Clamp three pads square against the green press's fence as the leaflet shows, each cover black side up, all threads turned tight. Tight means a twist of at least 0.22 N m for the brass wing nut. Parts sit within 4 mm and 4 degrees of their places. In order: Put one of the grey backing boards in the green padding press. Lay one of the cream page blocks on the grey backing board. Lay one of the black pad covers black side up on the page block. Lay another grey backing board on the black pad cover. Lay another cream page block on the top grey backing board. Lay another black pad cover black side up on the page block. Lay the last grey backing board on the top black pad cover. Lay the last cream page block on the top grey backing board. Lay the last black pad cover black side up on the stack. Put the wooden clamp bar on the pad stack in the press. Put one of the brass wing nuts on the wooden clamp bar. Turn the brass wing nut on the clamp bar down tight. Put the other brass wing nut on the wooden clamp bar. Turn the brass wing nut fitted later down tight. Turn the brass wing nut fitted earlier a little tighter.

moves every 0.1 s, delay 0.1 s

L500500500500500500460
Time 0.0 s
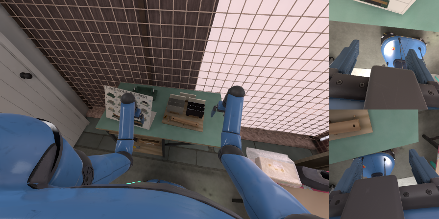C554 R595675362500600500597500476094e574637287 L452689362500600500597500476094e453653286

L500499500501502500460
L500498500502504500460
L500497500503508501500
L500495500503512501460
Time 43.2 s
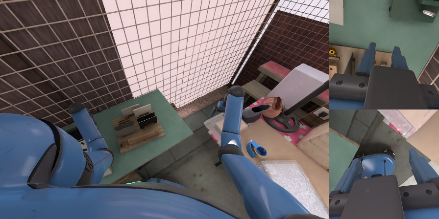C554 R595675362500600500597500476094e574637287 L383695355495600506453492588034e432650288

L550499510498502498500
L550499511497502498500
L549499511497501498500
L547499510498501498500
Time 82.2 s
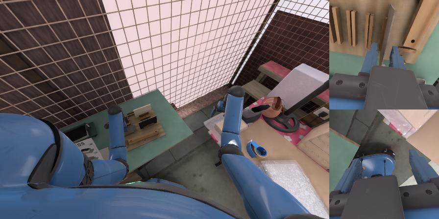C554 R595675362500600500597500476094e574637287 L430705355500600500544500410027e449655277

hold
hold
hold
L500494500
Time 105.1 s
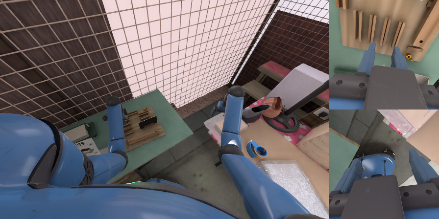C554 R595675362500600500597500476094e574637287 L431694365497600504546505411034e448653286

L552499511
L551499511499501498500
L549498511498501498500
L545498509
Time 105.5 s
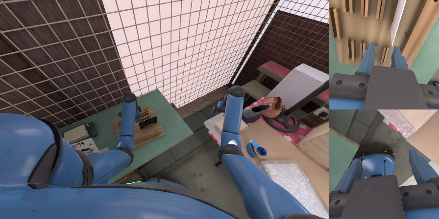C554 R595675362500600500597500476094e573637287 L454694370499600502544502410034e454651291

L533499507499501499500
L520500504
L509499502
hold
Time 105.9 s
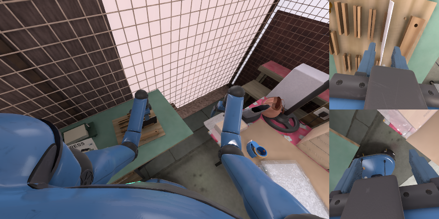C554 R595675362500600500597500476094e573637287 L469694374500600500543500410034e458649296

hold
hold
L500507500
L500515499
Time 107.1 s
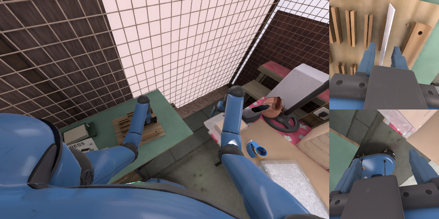C554 R595675362500600500597500476094e573637287 L470706374500600500543499410034e458650295

hold
L500500500
hold
hold
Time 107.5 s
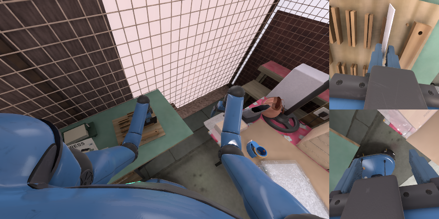C554 R595675362500600500597500476094e574637287 L470706374500600500543499410004e458650295

hold
hold
hold
L500494499
L500486499
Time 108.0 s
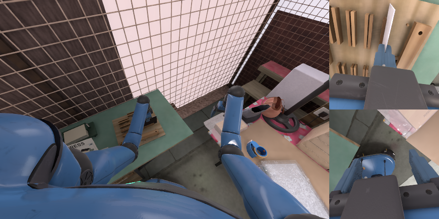C554 R595675362500600500597500476094e573637287 L470706374500600500543500410001e458650295

L500475500
L500465500
L500460500501500500500
L500459500502500500500
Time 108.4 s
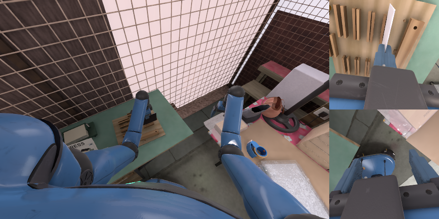C554 R595675362500600500597500476094e574637287 L470693374500600500543500410001e458649296

L500458502507500499500
L498460504513498498500
L486471508511490498500
L471484512505481498500
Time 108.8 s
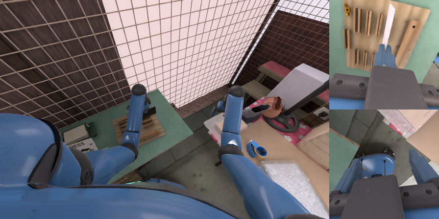C554 R595675362500600500597500476094e573637287 L469675375502599514546511412001e458650295

L459494517499474498500
L453501519496470498500
L451502519495468498500
L451502518494467499500
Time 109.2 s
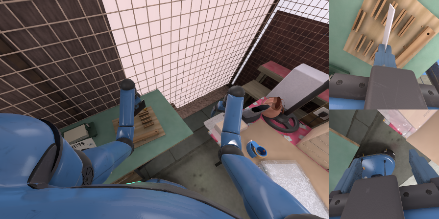C554 R595675362500600500597500476094e574637287 L451673383500599512578508438001e453647301

L452501515496468499500
L452501512499468499500
L451501506502468499500
L451501501504468499500
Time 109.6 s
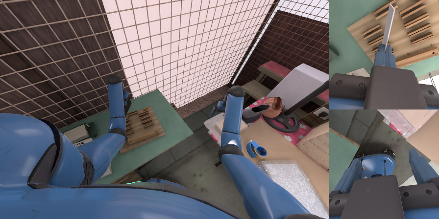C554 R595675362500600500597500476094e573637287 L429674389498600507599504483001e445641310

L452502494504468498500
L453502489504468497500
L453502484504469496500
L452502482504469496500
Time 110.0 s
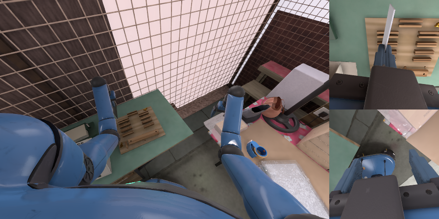C554 R595675362500600500597500476094e574637287 L407675386497599511594499533001e436641308

L452502481504468497500
L452502480504468497500
L452502480504469496500
L452502480504469496500
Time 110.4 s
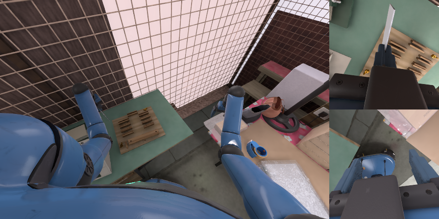C554 R595675362500600500597500476094e574637287 L386676377497599516567490573001e428642303

L452501481504468497500
L452502481504468497500
L452502480504469496500
L452502480504469496500
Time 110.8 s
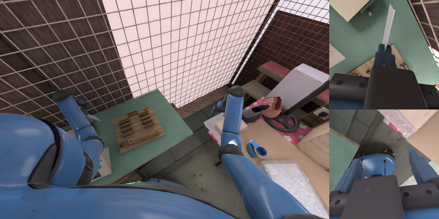C554 R595675362500600500597500476094e574637287 L364677369494598520524482595001e420641299

L451501480504468497500
L452502480504468497500
L453502481505470497500
L457505482504472497500
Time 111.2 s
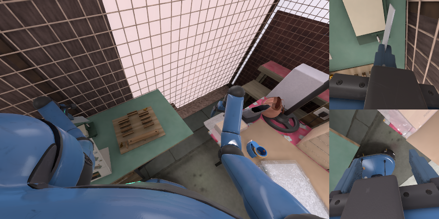C554 R595675362500600500597500476094e574637287 L343678360490597522475476594001e410637297

L469512487503479498500
L482518493502488499500
L493518497500495500500
L498513499
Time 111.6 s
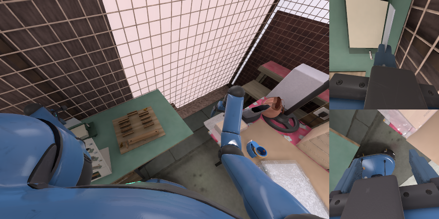C554 R595675362500600500597500476094e574637287 L331684355487597523451474583001e403633295

L501507500
hold
hold
hold
L499503501
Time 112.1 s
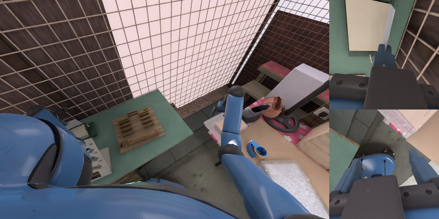C554 R595675362500600500597500476094e574637287 L330687355486597522450474583001e403633295

L499506502500501500500
L499509502
L499511502
L499509502
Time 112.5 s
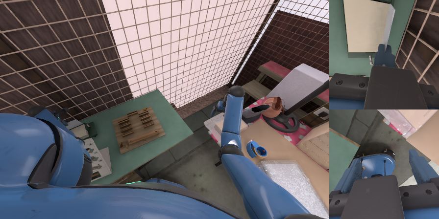C554 R595675362500600500597500476094e574637287 L330690356487597522451474583001e402632296

L499506502500500500540
L500503500500500500540
L500500500501500500540
L500499500501500500540
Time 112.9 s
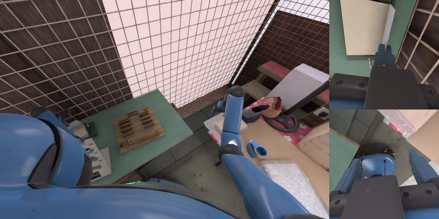C554 R595675362500600500597500476094e574637287 L330693356487597522451474583001e402631296

L500500499500500500540
L500500499500500500540
L500499500500500500539
hold
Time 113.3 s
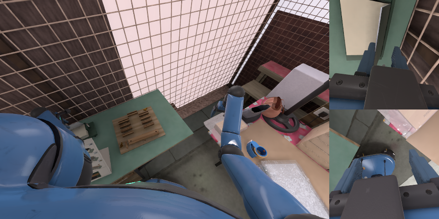C554 R595675362500600500597500476094e574637287 L330693356487596523451474583041e402632296

L500500500
hold
hold
hold
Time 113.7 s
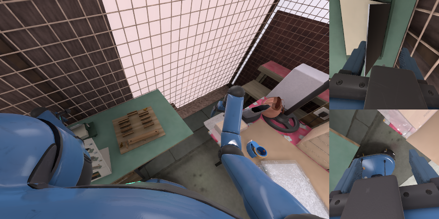C554 R595675362500600500597500476094e574637287 L330693356487597523451474583067e402631296

L500500499
L502502496499500500500
L504506493
L507509490498500499500
L508511488498500498500
